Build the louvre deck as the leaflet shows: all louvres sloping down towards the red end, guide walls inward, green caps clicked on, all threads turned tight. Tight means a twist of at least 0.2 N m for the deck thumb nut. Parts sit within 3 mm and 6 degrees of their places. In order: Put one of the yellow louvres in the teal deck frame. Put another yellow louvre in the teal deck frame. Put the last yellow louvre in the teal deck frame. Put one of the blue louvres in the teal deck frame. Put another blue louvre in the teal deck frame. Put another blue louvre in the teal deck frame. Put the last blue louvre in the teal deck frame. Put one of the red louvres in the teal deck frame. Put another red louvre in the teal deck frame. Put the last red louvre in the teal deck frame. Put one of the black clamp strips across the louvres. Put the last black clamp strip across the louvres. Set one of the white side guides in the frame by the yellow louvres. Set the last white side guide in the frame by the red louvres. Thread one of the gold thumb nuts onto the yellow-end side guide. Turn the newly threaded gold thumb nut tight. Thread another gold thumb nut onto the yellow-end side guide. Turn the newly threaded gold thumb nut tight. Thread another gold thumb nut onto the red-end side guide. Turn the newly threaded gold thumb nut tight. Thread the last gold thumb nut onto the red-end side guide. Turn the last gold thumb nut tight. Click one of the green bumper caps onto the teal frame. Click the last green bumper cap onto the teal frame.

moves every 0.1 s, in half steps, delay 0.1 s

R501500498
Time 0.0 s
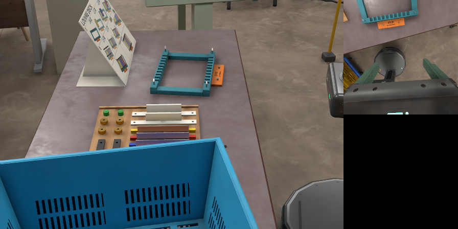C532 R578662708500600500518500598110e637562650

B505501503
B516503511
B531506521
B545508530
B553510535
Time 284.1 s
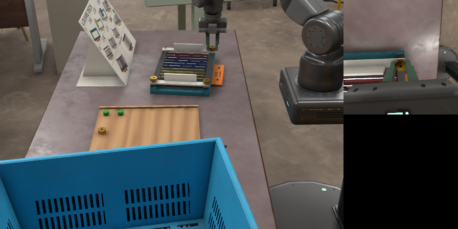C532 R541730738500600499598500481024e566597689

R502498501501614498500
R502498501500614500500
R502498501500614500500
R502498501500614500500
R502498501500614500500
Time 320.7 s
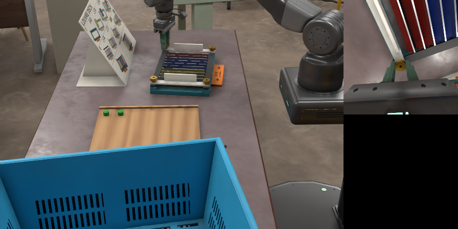C532 R493730745500600500459500409024e544620687

R501498498
R503496500502492501500
R503496500502454501500
R501498498500412500500
R501498498500390500500
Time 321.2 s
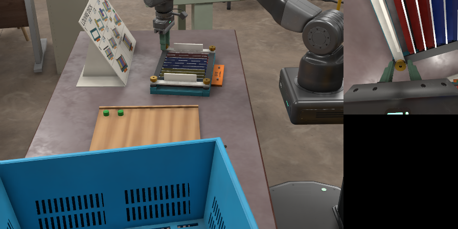C532 R492730745500600500472500404033e544620686

R501498498500386500500
R504498498500386500500
R501498498500386500500
R501498498500386500500
R501498498500386500500
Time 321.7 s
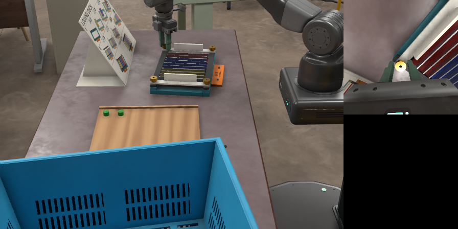C532 R492730745500600500568500426033e544620687

R504498498500386500500
R501498498500386500500
R501496498500386500500
R501498498500386500500
R501498498500386500500
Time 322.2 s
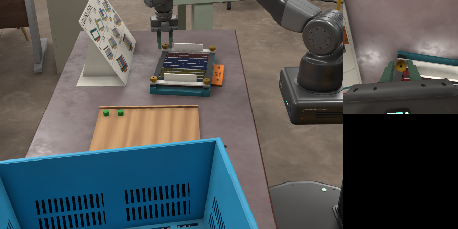C532 R492730745500600500598500522033e544620687

R501498498500386500500
R502498497500386500500
R504498498500386500500
R503498500500386500500
R501496498502386501500
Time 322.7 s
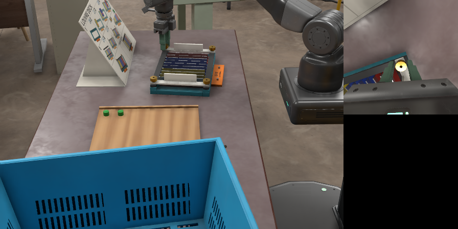C532 R493730745500600500530500595033e544620687

R501498498502384501500
R501498498500384500500
R501498498500386500500
R501498498500386500500
R501496498500386500500
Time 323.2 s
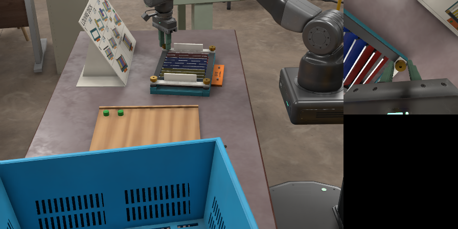C532 R492730745500600500432500573033e544620687

R501498498500386500500
R501498498502386501500
R502498497502394501500
R502496497500432500500
R503498500500474500500
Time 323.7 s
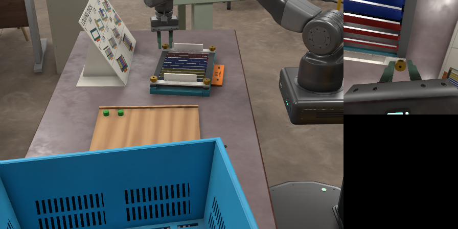C532 R492730745500600500402500480033e544620686

hold
R501498498500502500467
hold
hold
hold
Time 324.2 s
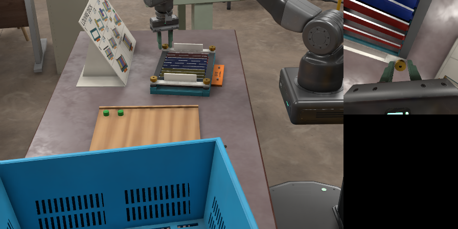C532 R492730745500600500405500469033e544620687

hold
hold
R501498498502506501500
R501498498502546501500
R501498498500588500500
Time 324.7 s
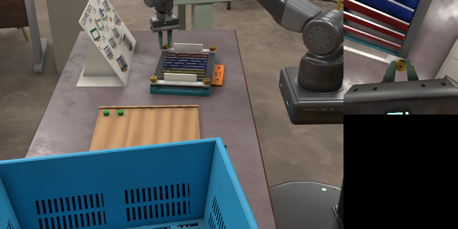C532 R493730745500600500404500471025e544620687

R501498498499610502500
R501498498500614500500
R501498498500614500500
R501498498500614500500
R501498498500614500500
